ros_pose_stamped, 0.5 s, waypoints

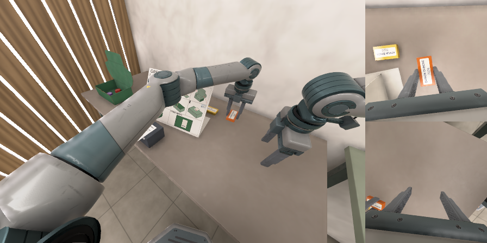R 459 -220 147, 18 0 -98, -97 17 -18, 90. L 715 -134 98, 13 -4 -99, -35 -94 0, 45. Base. Head 13 42. Camera 137 17 528, 72 17 -67, 23 -97 0
right_pose: {position: {x: 0.4585, y: -0.2199, z: 0.1466}, orientation: {x: -0.642, y: 0.761, z: -0.058, w: 0.068}}
right_gripper: {position: 0.0900}
left_pose: {position: {x: 0.7146, y: -0.1339, z: 0.0978}, orientation: {x: 0.982, y: -0.176, z: 0.068, w: 0.011}}
left_gripper: {position: 0.0446}
base: {forward: 0.0000, left: 0.0000, turn_left: 0.000}
head: {pan: 0.228, tilt: 0.734}

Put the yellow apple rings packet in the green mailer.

right_pose: {position: {x: 0.4910, y: -0.2388, z: 0.1463}, orientation: {x: -0.635, y: 0.768, z: -0.046, w: 0.073}}
left_pose: {position: {x: 0.6358, y: -0.1024, z: 0.1214}, orientation: {x: 0.984, y: -0.159, z: 0.076, w: 0.012}}
left_gripper: {position: 0.0426}
base: {forward: 0.0000, left: 0.0002, turn_left: 0.000}
